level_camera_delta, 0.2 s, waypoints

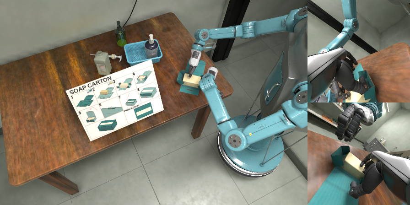R 215 1047 832, -9 98 -19, -39 -21 -90, 37, tips 15 11 113, 15 83 113, 6 44 74. L 297 1013 768, -3 94 35, -42 31 -85, 28, tips 16 -17 107, 16 -77 108, 6 -44 74. Base. Camera 1083, -1 86 52, 100 1 0

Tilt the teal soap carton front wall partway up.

R502512501503500498501t499500500i500501503m500500500 L476498470509496490511t499508510i499494509m500500500 B500500500
